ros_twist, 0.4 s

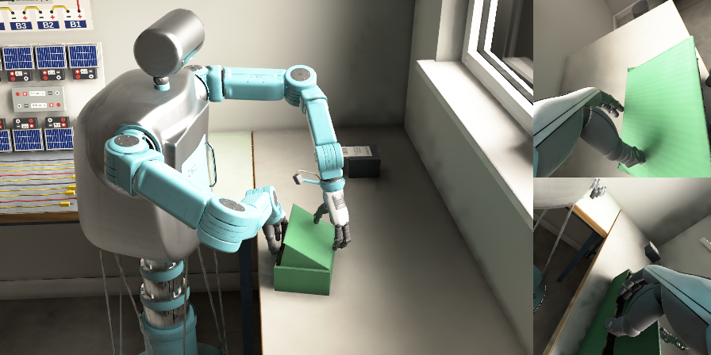R 348 -13 895, 11 0 -99, 5 100 1, 49, tips 15 15 124, 21 79 125, 4 80 125. L 476 46 907, -29 27 -92, -67 62 40, 79, tips 16 0 124, 21 -95 125, 4 -93 125. Base. Camera 659 -1433 1898, -20 85 -48, 98 22 -2

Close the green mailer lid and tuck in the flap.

right_twist: {linear: {x: -0.032, y: -0.001, z: 0.005}, angular: {x: 0.02, y: -0.23, z: 0.01}}
right_gripper: {position: 0.050}
right_thumb: {thumb_x: 0.000, thumb_y: 0.000, thumb_z: 0.000}
right_index: {index_x: 0.000, index_y: 0.000, index_z: 0.000}
right_middle: {middle_x: 0.000, middle_y: 0.000, middle_z: 0.000}
left_twist: {linear: {x: -0.008, y: 0.006, z: -0.018}, angular: {x: -0.29, y: -0.31, z: 0.01}}
left_gripper: {position: 0.076}
left_thumb: {thumb_x: -0.002, thumb_y: -0.003, thumb_z: 0.000}
left_index: {index_x: -0.001, index_y: 0.003, index_z: -0.001}
left_middle: {middle_x: 0.000, middle_y: 0.000, middle_z: 0.000}
cmd_vel: {linear: {x: 0.000, y: 0.000}, angular: {z: 0.000}}
